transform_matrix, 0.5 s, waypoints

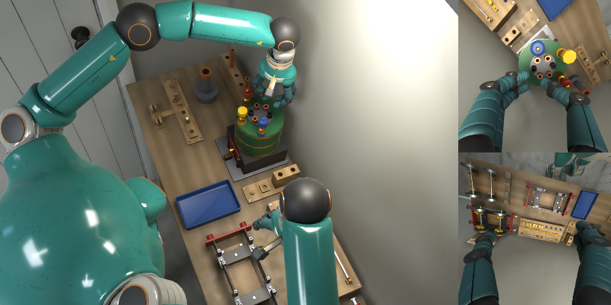R 295 -302 405, 1 -1 -100, 0 100 -1, 126, tips 0 -75 146, 12 74 147, -12 74 147. L 560 42 287, 0 2 -100, -53 85 2, 16, tips 0 17 145, 12 -16 147, -12 -16 147. Base. Camera 30 -445 1277, 31 38 -87, 80 -61 2
right matrix: -1.000 -0.001 0.007 0.295 -0.001 1.000 -0.006 -0.302 -0.007 -0.006 -1.000 0.405; gripper: 0.126; thumb: 0.000 -0.075 0.146; index: 0.012 0.074 0.147; middle: -0.012 0.074 0.147
left matrix: -0.849 -0.529 -0.004 0.560 -0.529 0.848 0.017 0.042 -0.005 0.016 -1.000 0.287; gripper: 0.016; thumb: 0.000 0.017 0.145; index: 0.012 -0.016 0.147; middle: -0.012 -0.016 0.147
base: 0.000 0.000 0.000

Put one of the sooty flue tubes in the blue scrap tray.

right matrix: -1.000 -0.001 0.007 0.295 -0.001 1.000 -0.005 -0.302 -0.007 -0.005 -1.000 0.405
left matrix: -0.849 -0.528 -0.003 0.560 -0.528 0.849 0.016 0.041 -0.006 0.016 -1.000 0.212; thumb: 0.000 0.017 0.146
